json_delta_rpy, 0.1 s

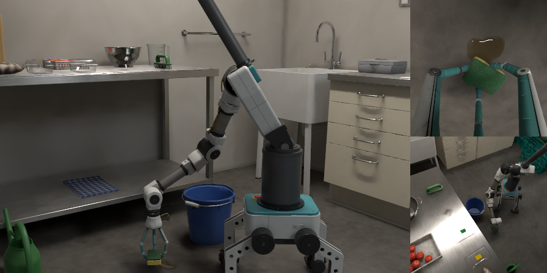R 565 -167 60, 0 1 -100, -13 99 1, 56, tips 0 -29 200, 32 19 200, -32 19 200. Base. Camera 261 1716 1050, 3 -98 -21, -100 -4 1

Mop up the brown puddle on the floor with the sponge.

{"arm": {"position": {"x": -0.4, "y": 0.5, "z": -8.3}, "grip": 0.24}}
